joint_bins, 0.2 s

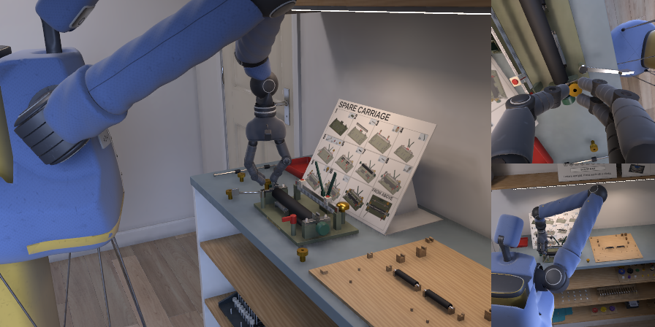R joints 123 22 -114 125 -64 19 20, 587 -17 95, 0 1 -100, -99 17 0, 12, tips 0 -17 176, 15 17 177, -15 17 177. Torso joints 588. Base. Camera 323 -1454 597, 13 94 -30, 99 -15 -5

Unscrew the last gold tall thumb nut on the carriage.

132 126 124 128 133 130 57 0 128 128 128 128 128 128 128 128 128 128 128 128 128
